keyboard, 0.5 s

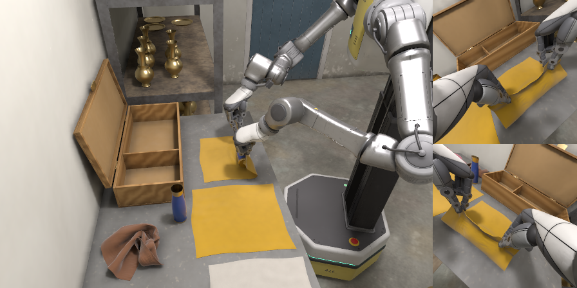R 81 660 955, 13 98 -18, -94 7 -33, 0, tips 18 50 135, 17 64 136, 7 49 68, -11 46 60. L 100 659 805, 7 98 21, 99 -6 -9, 0, tips 19 -51 135, 17 -61 137, 7 -49 68, -11 -47 60. Base. Camera 742, 0 61 79, 100 0 0

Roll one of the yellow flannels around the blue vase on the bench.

R> a39 f21 s2 e5 l12 L> a38 f19 s8 i3 q5 l12 thumb -1 0 0
